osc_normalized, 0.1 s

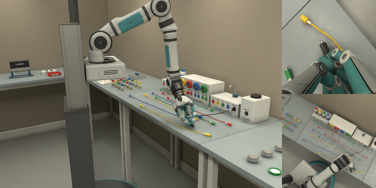R 471 -230 29, 11 -63 -77, -13 76 -64, 20, tips 0 30 92, 10 -1 148, -4 -9 129, 7 -12 111, -9 -2 147. Base. Camera -124 -1477 578, 25 93 -27, 96 -27 -3

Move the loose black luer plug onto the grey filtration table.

[-0.002, 0.001, 0.030, 0.000, 0.000, 0.000, 0.68, 0.000, 0.000, 0.000, 0.000, 0.000, 0.000, 0.000, 0.000, 0.000, 0.000, 0.000, 0.000, 0.000, 0.000, 0.000, 0.000, 0.000, 0.000]
